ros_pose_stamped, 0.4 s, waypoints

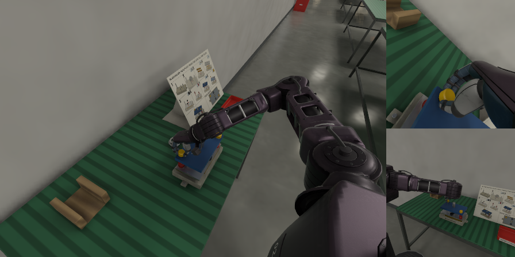R 439 -283 936, 0 0 -100, 100 -6 0, 17, tips 13 24 104, 20 53 105, 6 55 105, -8 34 49, -18 33 44. Base. Camera 231 115 1493, 28 -67 -69, -90 -43 5
pose: {position: {x: 0.4393, y: -0.2832, z: 0.9358}, orientation: {x: 0.730, y: 0.684, z: 0.001, w: 0.000}}
gripper: {position: 0.0169}
thumb: {thumb_x: 0.0129, thumb_y: 0.0242, thumb_z: 0.1041}
index: {index_x: 0.0202, index_y: 0.0527, index_z: 0.1045}
middle: {middle_x: 0.0058, middle_y: 0.0548, middle_z: 0.1048}
ring: {ring_x: -0.0082, ring_y: 0.0339, ring_z: 0.0489}
little: {little_x: -0.0178, little_y: 0.0333, little_z: 0.0441}
base: {forward: 0.0000, left: 0.0000, turn_left: 0.000}

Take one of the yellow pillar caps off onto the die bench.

pose: {position: {x: 0.4392, y: -0.2393, z: 0.9531}, orientation: {x: 0.729, y: 0.684, z: 0.000, w: 0.000}}
gripper: {position: 0.0019}
thumb: {thumb_x: 0.0154, thumb_y: 0.0463, thumb_z: 0.0961}
index: {index_x: 0.0186, index_y: 0.0437, index_z: 0.1015}
middle: {middle_x: 0.0052, middle_y: 0.0442, middle_z: 0.1005}
ring: {ring_x: -0.0082, ring_y: 0.0344, ring_z: 0.0483}
little: {little_x: -0.0179, little_y: 0.0347, little_z: 0.0427}
